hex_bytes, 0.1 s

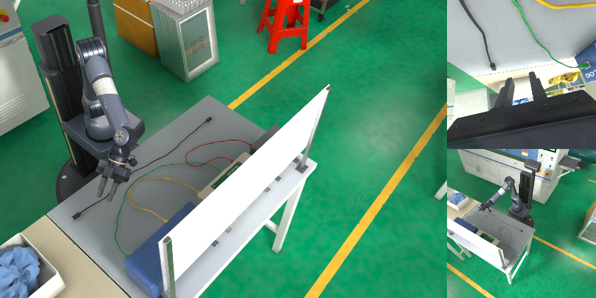R -347 1252 824, -30 67 -67, 92 1 -40, 31. Base. Camera 1345, 5 76 65, 100 -6 0

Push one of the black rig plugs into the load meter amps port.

7CF74F8A48AA80489EB7D800800800
